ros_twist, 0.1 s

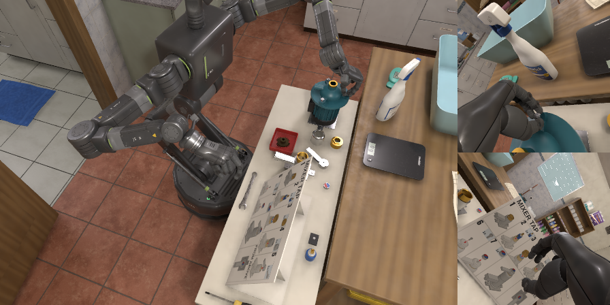R 386 -392 1072, 43 -20 -88, 86 41 32, 35, tips 15 22 125, 24 72 126, 6 72 125, -10 40 66, -21 39 60. L 562 229 974, 0 1 -100, -77 -64 0, 5, tips 17 -34 125, 24 -55 126, 6 -54 125, -10 -42 58, -22 -41 53. Base. Camera 708 -831 1976, -33 46 -82, 85 53 -4

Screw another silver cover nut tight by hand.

right_twist: {linear: {x: 0.000, y: 0.005, z: 0.001}, angular: {x: 0.00, y: 0.00, z: 0.00}}
right_gripper: {position: 0.036}
right_thumb: {thumb_x: 0.000, thumb_y: 0.000, thumb_z: 0.000}
right_index: {index_x: 0.000, index_y: 0.000, index_z: 0.000}
right_middle: {middle_x: 0.000, middle_y: 0.000, middle_z: 0.000}
right_ring: {ring_x: 0.000, ring_y: 0.000, ring_z: 0.000}
right_little: {little_x: 0.000, little_y: 0.000, little_z: 0.000}
left_twist: {linear: {x: -0.001, y: 0.003, z: -0.004}, angular: {x: -0.05, y: 0.02, z: -1.81}}
left_gripper: {position: 0.000}
left_thumb: {thumb_x: 0.000, thumb_y: 0.000, thumb_z: 0.000}
left_index: {index_x: 0.000, index_y: 0.000, index_z: 0.000}
left_middle: {middle_x: 0.000, middle_y: 0.000, middle_z: 0.000}
left_ring: {ring_x: 0.000, ring_y: 0.000, ring_z: 0.000}
left_little: {little_x: 0.000, little_y: 0.000, little_z: 0.000}
cmd_vel: {linear: {x: 0.000, y: 0.000}, angular: {z: 0.00}}
